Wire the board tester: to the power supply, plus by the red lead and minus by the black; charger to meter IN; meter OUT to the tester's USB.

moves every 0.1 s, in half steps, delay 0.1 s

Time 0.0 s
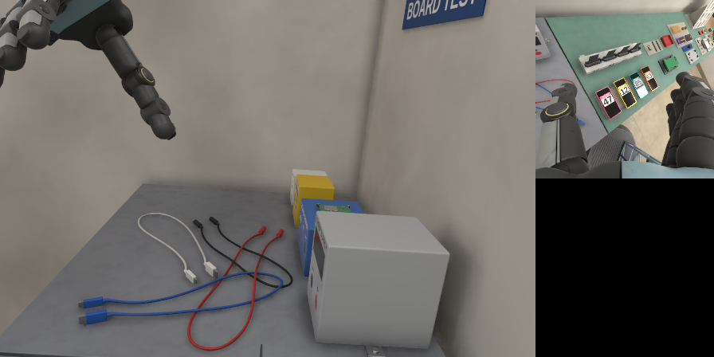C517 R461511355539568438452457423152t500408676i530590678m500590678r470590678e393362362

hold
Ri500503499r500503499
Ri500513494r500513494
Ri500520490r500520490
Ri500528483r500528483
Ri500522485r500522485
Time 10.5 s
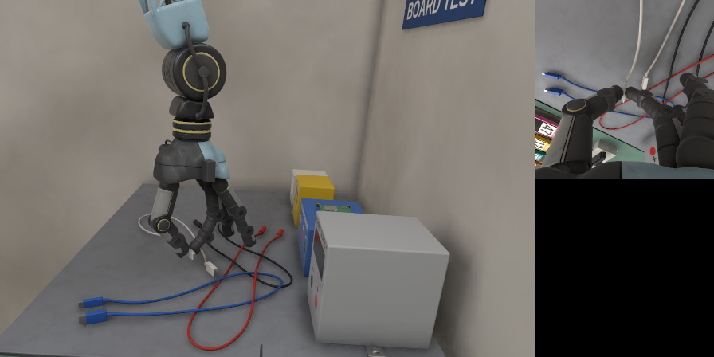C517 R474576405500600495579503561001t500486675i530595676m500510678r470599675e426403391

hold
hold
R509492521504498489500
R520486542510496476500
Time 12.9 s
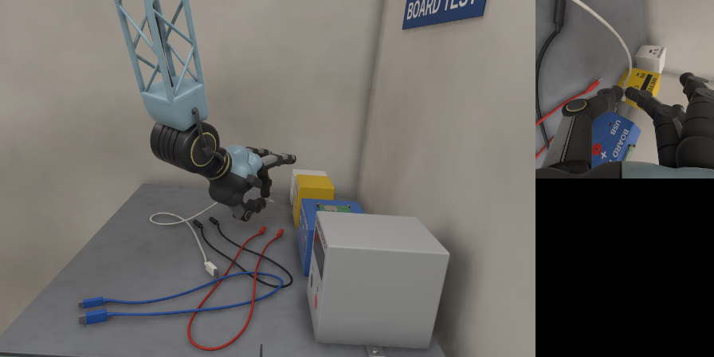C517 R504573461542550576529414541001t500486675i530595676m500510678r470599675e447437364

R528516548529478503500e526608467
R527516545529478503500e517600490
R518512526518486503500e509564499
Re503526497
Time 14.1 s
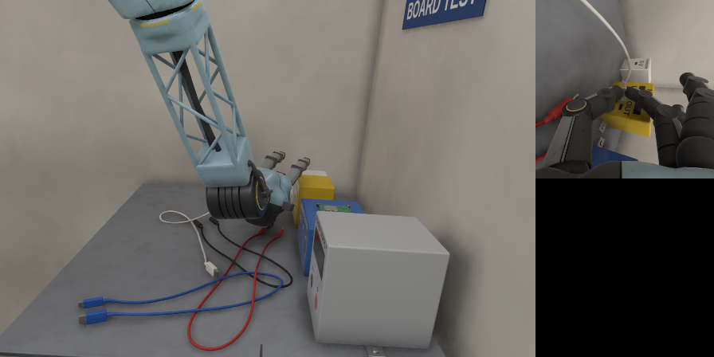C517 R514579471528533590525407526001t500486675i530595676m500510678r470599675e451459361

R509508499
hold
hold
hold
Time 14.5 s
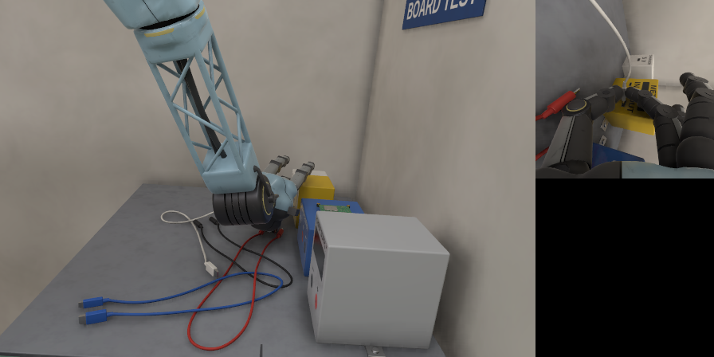C517 R515580471528533590525407526001t500486675i530595676m500510678r470599675e451461361

hold
hold
hold
R503500499
R504500500
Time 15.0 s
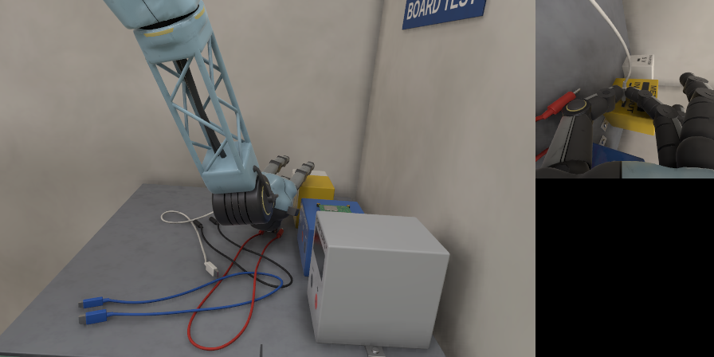C517 R515580470528533590525407526001t500486675i530595676m500510678r470599675e451461361

R504500500
hold
R503498499
R504500500
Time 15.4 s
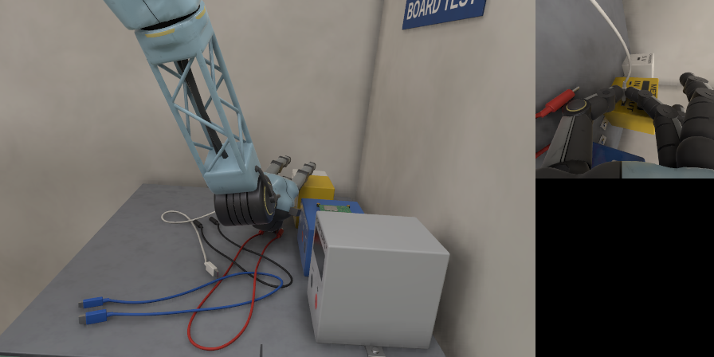C517 R516580470528533590525407526001t500486675i530595676m500510678r470599675e451461362

R504500500
R504500500
R504498500
R504500500
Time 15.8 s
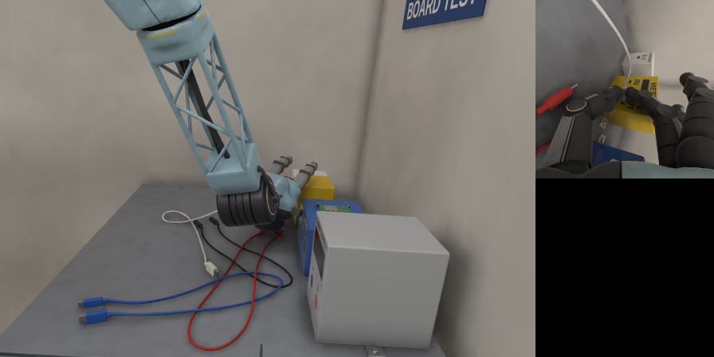C517 R517580470528533590525407526001t500486675i530595676m500510678r470599675e451461362

R504500500
R504500500
hold
R500500500
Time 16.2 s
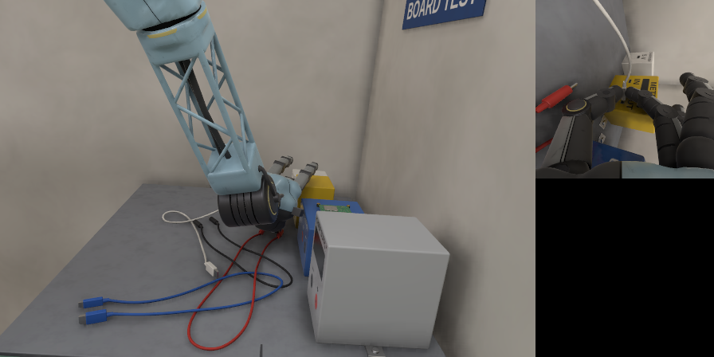C517 R517580470528533590525407527001t500486675i530595676m500510678r470599675e451461362

hold
hold
hold
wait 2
R501500496
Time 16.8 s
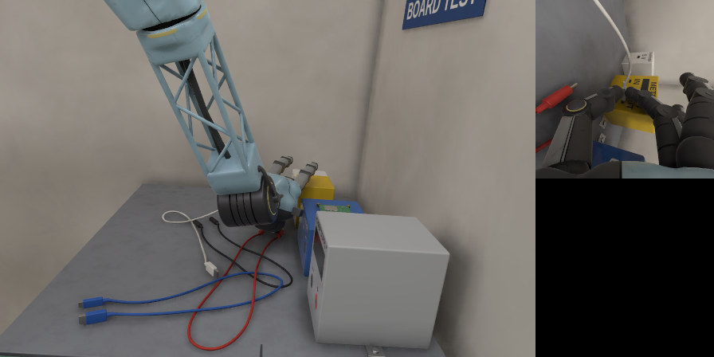C517 R517580470528533590525407526001t500486675i530595676m500510678r470599675e451461362

R502500494
R503502493
R505502493
hold
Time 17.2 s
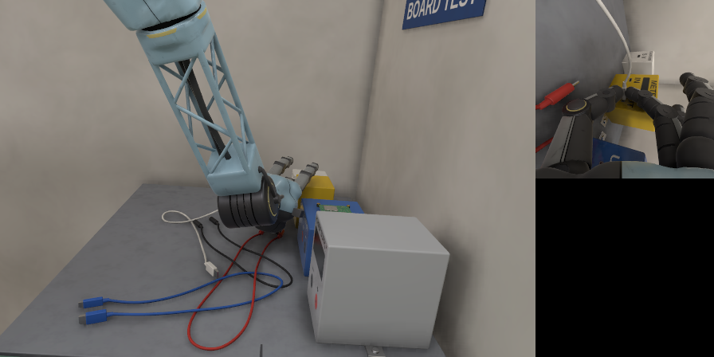C517 R518580469528533590525407526001t500486675i530595676m500510678r470599675e451461361

hold
hold
hold
R501500498
Rt500507497m500490496
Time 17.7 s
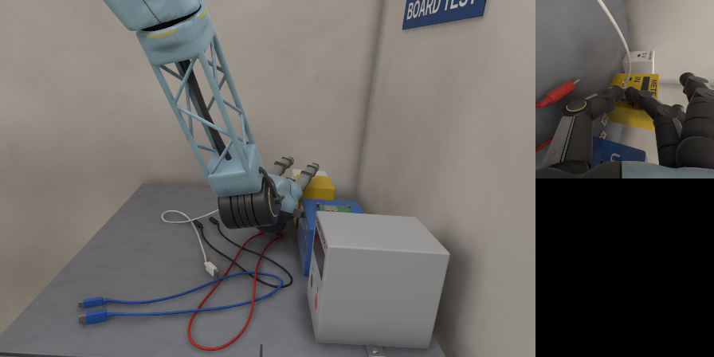C517 R518580469528533590525407526001t500486675i530595676m500510678r470599675e451461361

Rt500502499m500497499
Rt500499500m500501500
hold
Rt500499500
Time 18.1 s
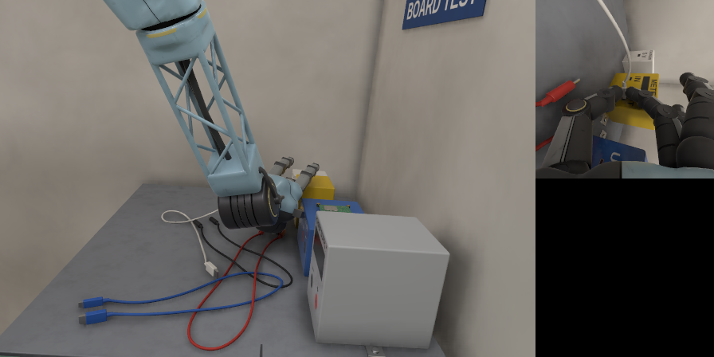C517 R518580469528533590525407526004t500485675i530595676m500512678r470599675e451461361

Rt500499500m500500499
Rt500497500m500503500
Rt500496500m500504500
Rm500503500
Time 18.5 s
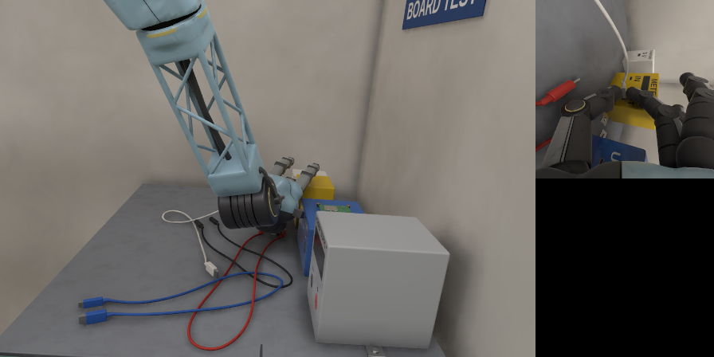C517 R518580469528533590525407526008t500483676i530595676m500513678r470599675e451461361

Rt500497500m500501500
hold
Rt500499499
R498500499500498500500
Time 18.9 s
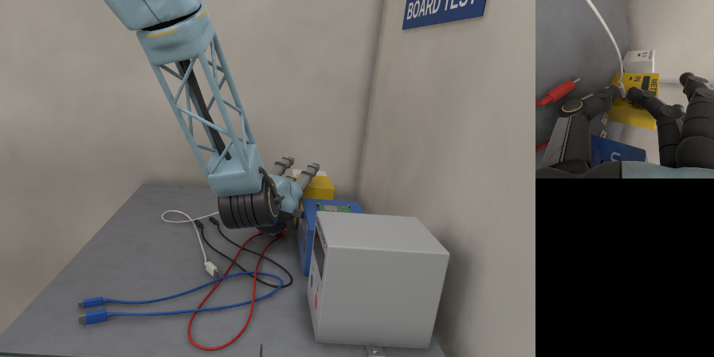C517 R518580469528533590525407526013t500479676i530595676m500515678r470599675e451461361

Rt500500499
Rt500501500
Rt500498501i500509496m500504500r500507496
R498498495t500495501i500519490m500506500r500515491
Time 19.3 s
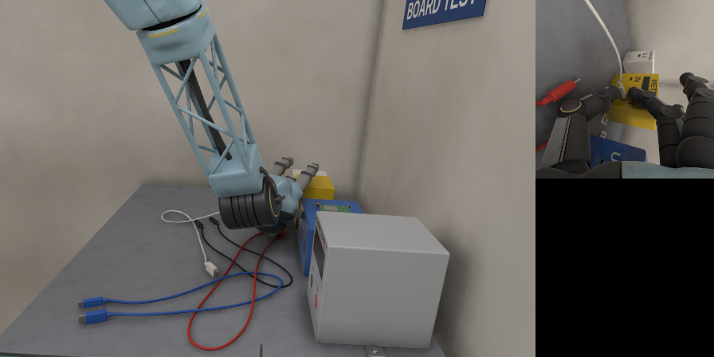C517 R518580469527533590525407527013t500479675i530595676m500515678r470599675e451461361

R496494488i500520488m500506500r500520487
R496492483i500516489r500517488
R496492483t500499500i500512490r500510492
R497492486t500501500i500509493r500506494
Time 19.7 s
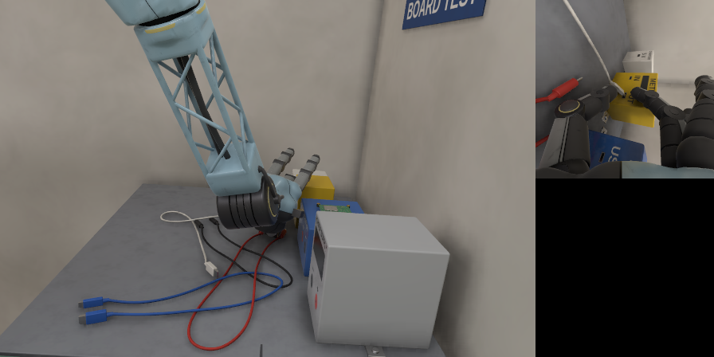C517 R517579466527533590525407527023t500475676i530615665m500521678r470618663e451460360

R497490486r500504496
R495480491i500503498r500505496
R493472497501502498500
R494478504496506488500
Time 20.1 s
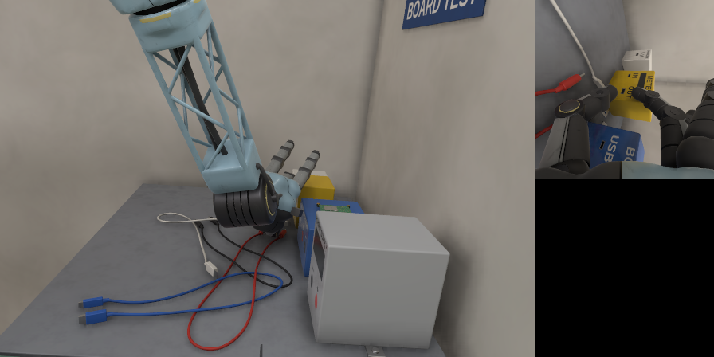C517 R516577464528533590525407527023t500476676i530624657m500522678r470620661e451456358

R498488506492508477500
R497494507490510472500
R497496507490512472500
R497496507485514473500
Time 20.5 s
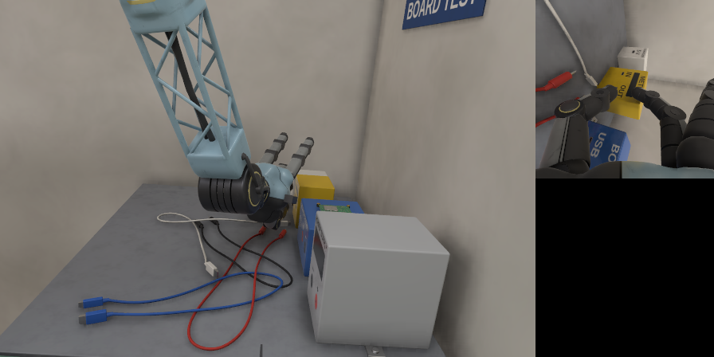C517 R515573465539533586511406531023t500476676i530625657m500522678r470625657e451451358

R497496507482514474500
R497496507481512473500e490472546
R497498507480512475500
R500496506477514476500
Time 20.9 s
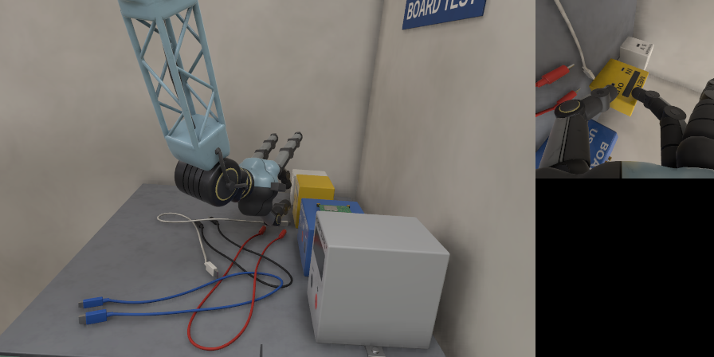C517 R515573466553535577496410543023t500476676i530624657m500522678r470625657e449445368

R498496510475514475500
R498498510473514476500
R499498508472514478500
R499498508471512480500
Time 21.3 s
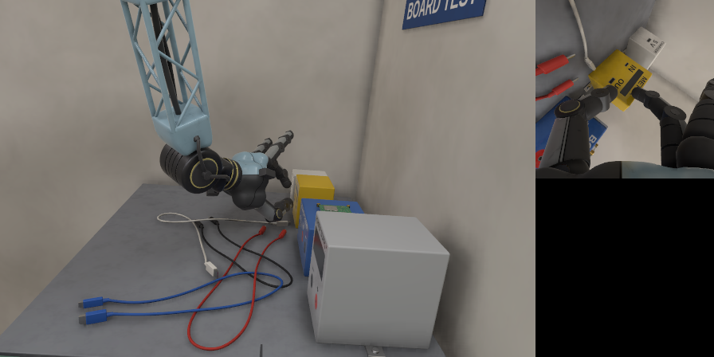C517 R515572467566538565486421560023t500476676i530624657m500522678r470625657e444439385

R498498510469512481500
R498502510468514483500
R498502510467514485500
R498502510467512487500
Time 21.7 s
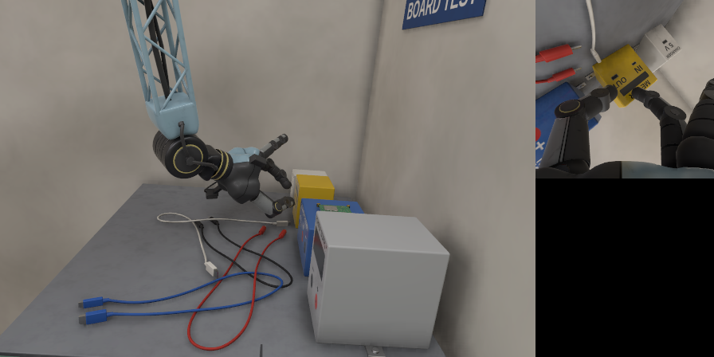C517 R515573469575543550483439578023t500476676i530624657m500522678r470625657e436434404

R498502510466512489500
R498502510465512490500
R499502513464510492500
R499502513464510494500
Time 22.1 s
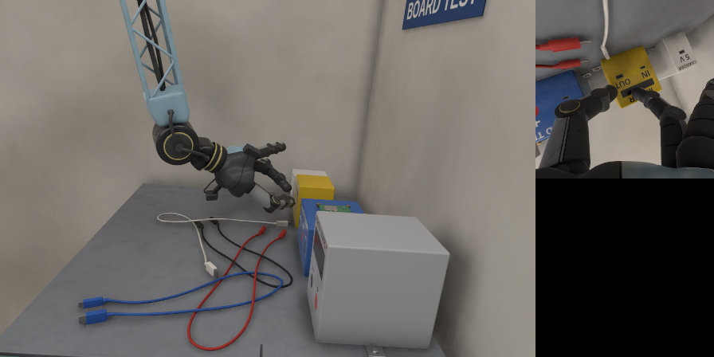C517 R515574469581547535485459590023t500476676i530624657m500522678r470625657e428433418

R500504511463510496500e437506578
R499506513465510497500
R500506511466508499500
R500506511465508501500
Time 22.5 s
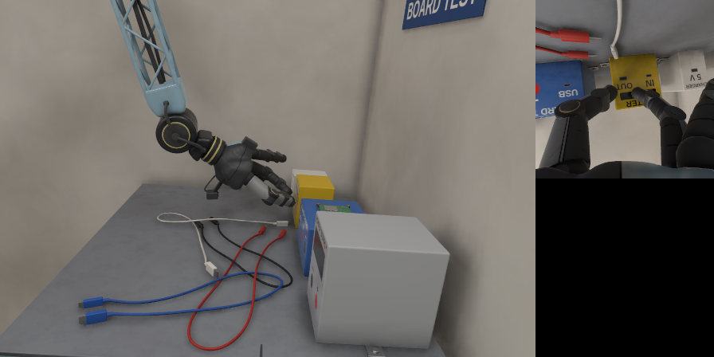C517 R515575471584552515490488599023t500476676i530624657m500522678r470625657e412435438

R500504511468508505500
R498504510481504503500
R500500506493502502500
hold
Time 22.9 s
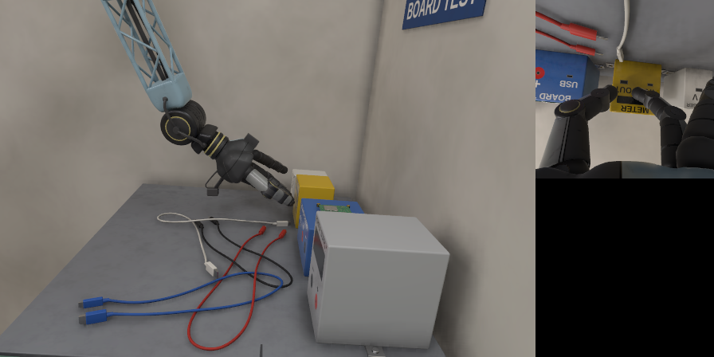C517 R515576473583556502493506600023t500476676i530624657m500522678r470625657e405437446

hold
hold
hold
R498506495500496511500
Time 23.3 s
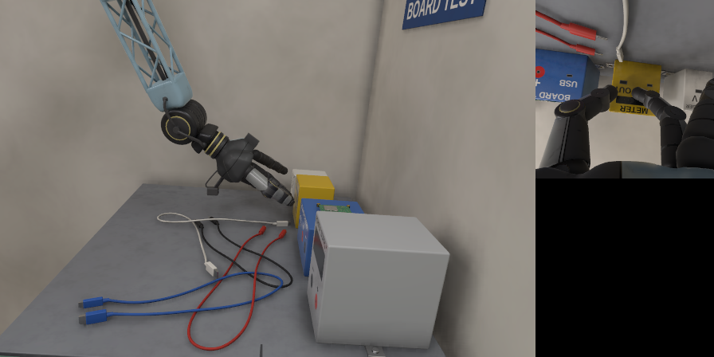C517 R515576473583556501494507600023t500476676i530624657m500522678r470625657e404438447

R497512492499494523500t500503499i500499500m500495498r500498501
R498512488502494529500t500501500i500500499m500499500r500499500
R497512490502492529500i500501499m500498500
R496514490501492530500t500504499i500498502m500494498r500498502
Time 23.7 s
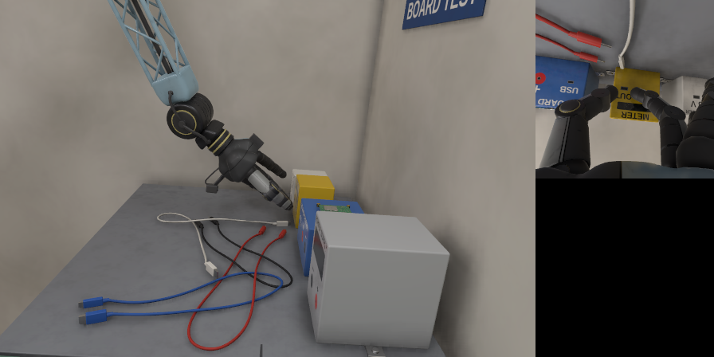C517 R514579471573568505489505599019t500477675i530623658m500520677r470623658e408433442

R497514492501492530500t500500501i500501500m500500501r500501499
R497514490502492529500t500501500m500499500r500501500
R497512492500492526500t500504499i500497503m500494499r500497503
R498506495500496517500t500501500i500500499m500501500r500501500
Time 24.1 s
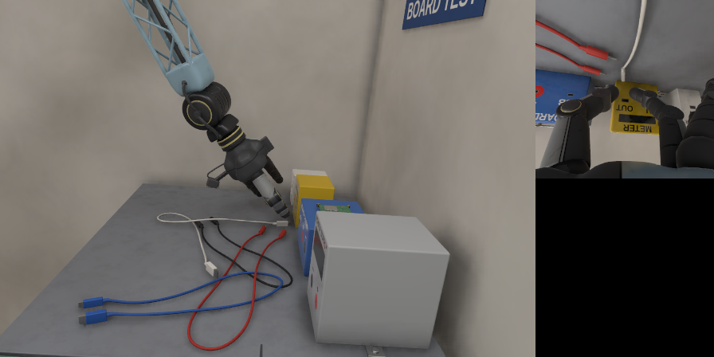C517 R513583469557582510482501598016t500478676i530625657m500518678r470625657e408433442

Rm500503501
Rt500498501
R501500498500500500500i500503497
Ri500503497
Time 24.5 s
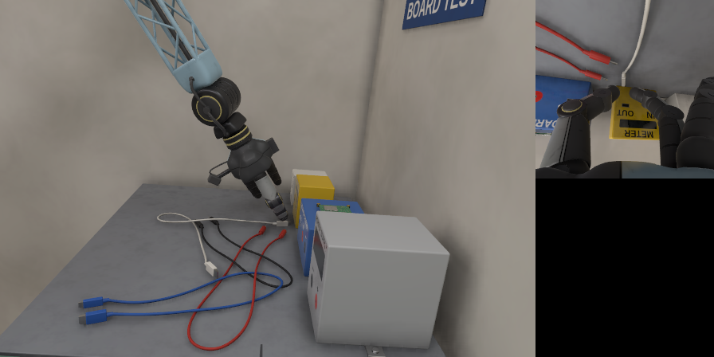C517 R513583469552585510481500598016t500479676i530620661m500519678r470624657e406434444

R500502500i500503497
R500510500502500501500i500503497
R501516498503500503500i500506495
R501520498503500503500
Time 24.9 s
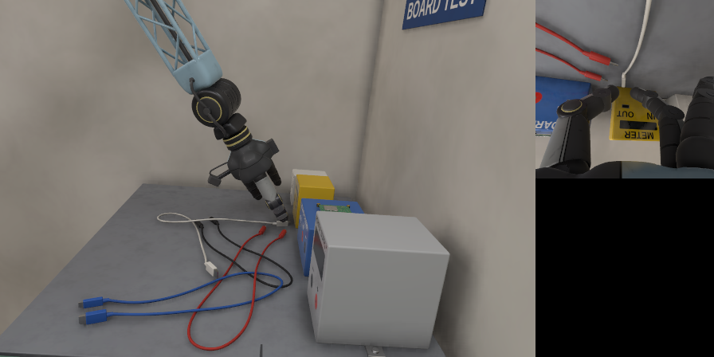C517 R513585469552585511481499598017t500479676i530618663m500519678r470624657e408434442

R498520499503500503500i500507493
R500512500504500501500i500503497
Ri500502498
R501498498
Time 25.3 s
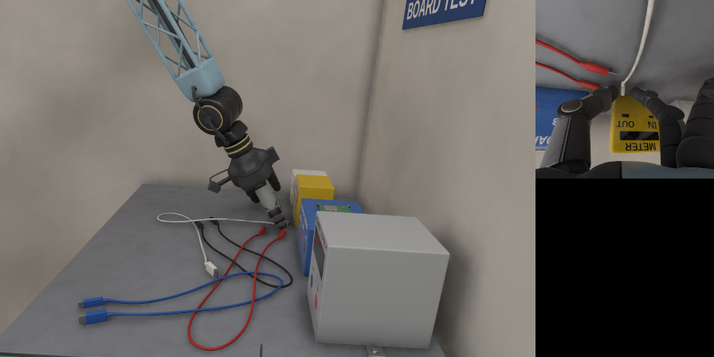C517 R513588469550585513481496598017t500479676i530622660m500519678r470624657e413435438

Ri500504496
hold
R500502500
R500504500i500504496
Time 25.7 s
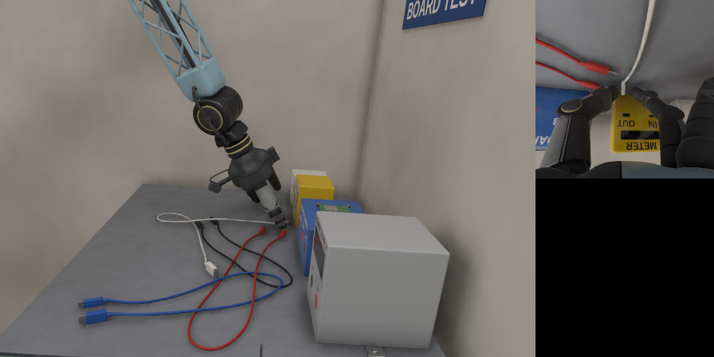C517 R513588469550585513481496598017t500479676i530622660m500519678r470624657e413435438

R500504500
R500500500
hold
hold
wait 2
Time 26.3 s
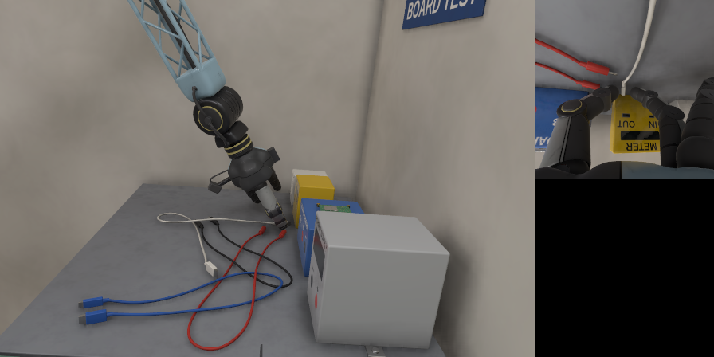C517 R513588469550585513481496598017t500479676i530622660m500519678r470624657e413435438

hold
Rt500502500i500503497m500498500
Rt500505500m500495500
hold
Rt500505500m500495500
Rt500505500m500495500
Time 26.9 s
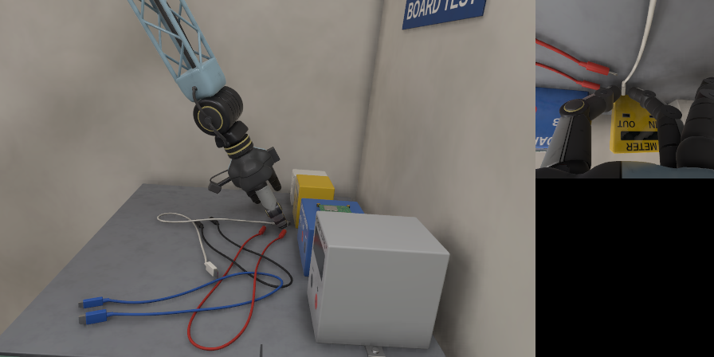C517 R513588469550585513481496598008t500483676i530621661m500514678r470624657e413435438

Rt500505500m500495500
Rt500505500m500495500
Rt500501499m500497499
Rt500503498i500501499m500493497r500497503
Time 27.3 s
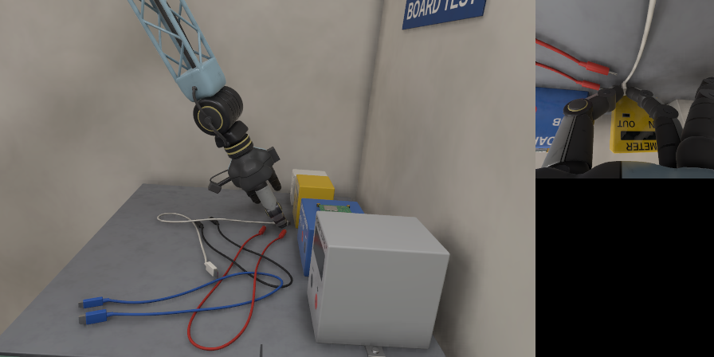C517 R513588469550585513481496598002t500486676i530621661m500512679r470624657e413435438

Ri500498502m500493496r500493506
Rt500505498i500496503m500492497r500493506
Ri500496503m500493497r500493506
Ri500496503r500494505
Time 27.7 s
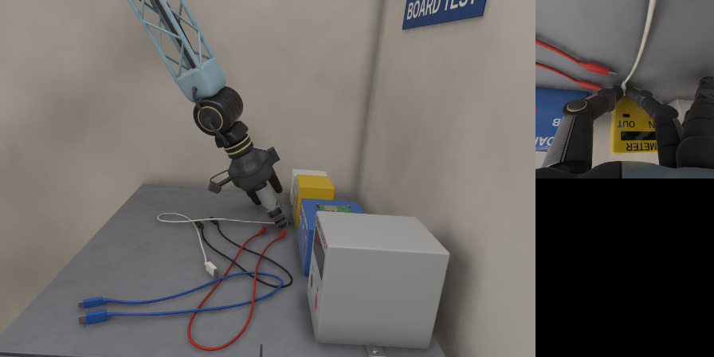C517 R513588469550585513481496598001t500486676i530616664m500510678r470617663e413435438

Ri500494504
hold
Ri500495504r500498501
Rt500505498i500494504
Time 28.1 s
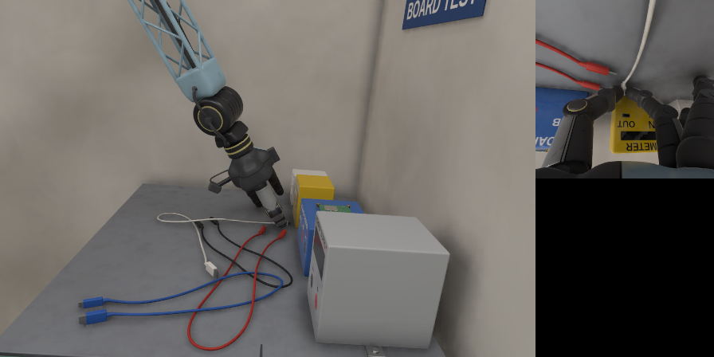C517 R513588469550585513481496598001t500486676i530611668m500510678r470612667e413435438

Rt500504499i500496502m500495498
Rt500501500i500499500m500498500
Rt500499500i500505496m500501500r500505496
Rt500498500r500506496
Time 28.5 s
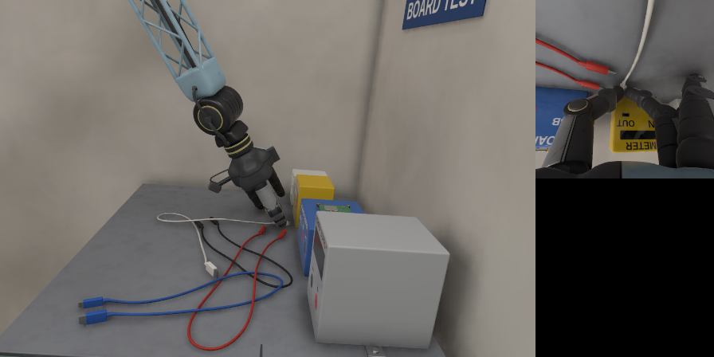C517 R513588469550585513481496598000t500487675i530604673m500510678r470607671e413435437

Rt500497500m500502500
Rm500502500
Rt500496500i500506495m500504500
Rt500493500i500515489m500509500r500505496
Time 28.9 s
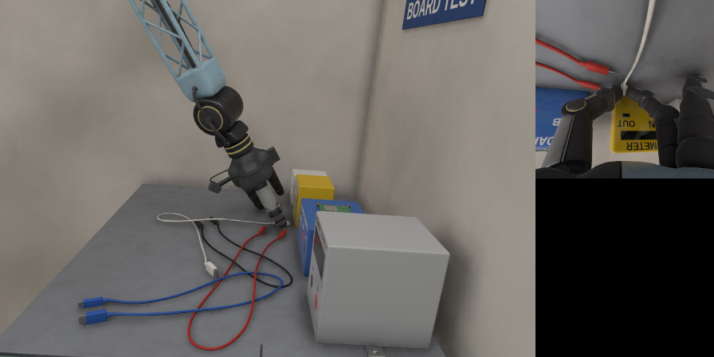C517 R513588469550585513481496598006t500484676i530605672m500513678r470613667e413435437

Rt500495500i500513490m500509500r500507494
Rt500496500i500518485m500505500r500506495
Ri500509493m500501500
Ri500506495m500499500r500505496
